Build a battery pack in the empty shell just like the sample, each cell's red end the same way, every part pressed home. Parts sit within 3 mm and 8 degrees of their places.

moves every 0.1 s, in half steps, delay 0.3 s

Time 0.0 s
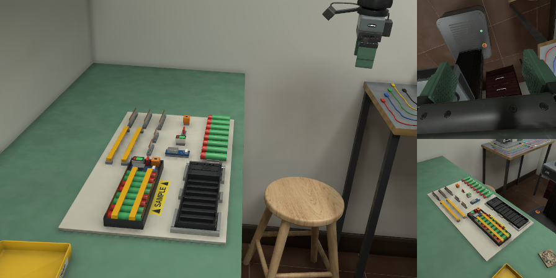C526 R593576523499600500525500597094e635495455

hold
B505500500
B516500499
B531500498
B543500498
B551500497
B554500497
B553500497
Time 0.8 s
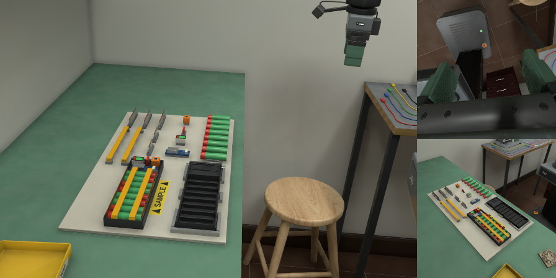C526 R584576525499600500525500597094e628495457

B546500497
B534500497
B519500499
B510500503
B515500512
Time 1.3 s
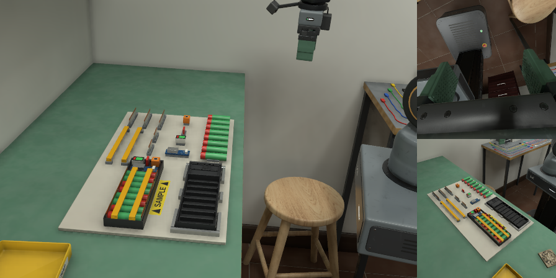C526 R557576533500600500526500596094e598495466

B529501524
B542501533
B548502537
B547502536
B539501530
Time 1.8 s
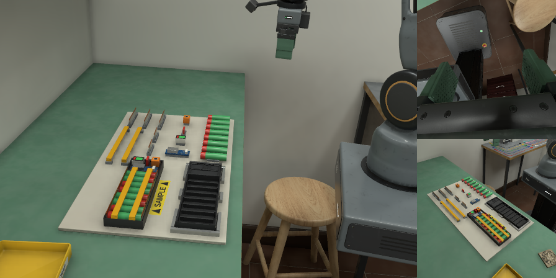C526 R539576532499600500520500598094e584495467

B526500518
B511500507
hold
hold
hold
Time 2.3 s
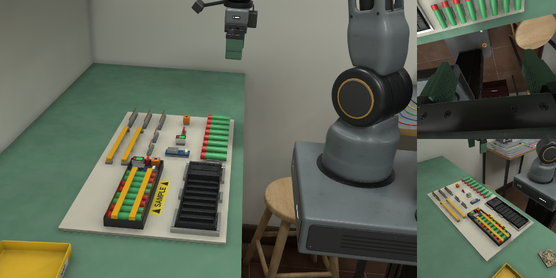C526 R514576528500600500511500599094e565495468

R496502499500500500460
R490512500500500500460
R475526501500500500460
R459546502500498500500
R449560502500498500460
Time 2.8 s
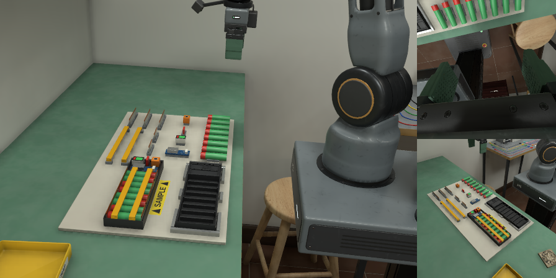C526 R514577528499600500511500599094e564496468

R443570501500498500460
R441576501500498500460
R443580501500498502466
R447584502500498502500
R451586501
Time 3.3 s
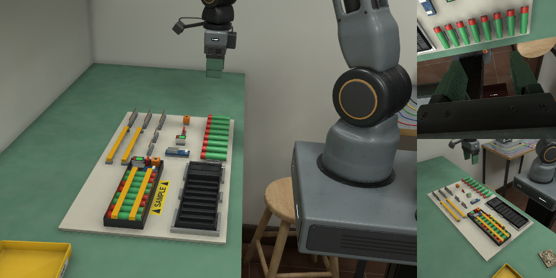C526 R501592529500600500510500600058e555499476

R455586501502498502500
R461580500
R469572500500498500500
R480554500
R490536500
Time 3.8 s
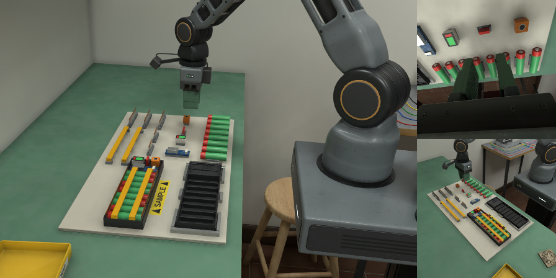C526 R487615529499600500508500600029e539511486

R496518501
hold
hold
hold
R502512500
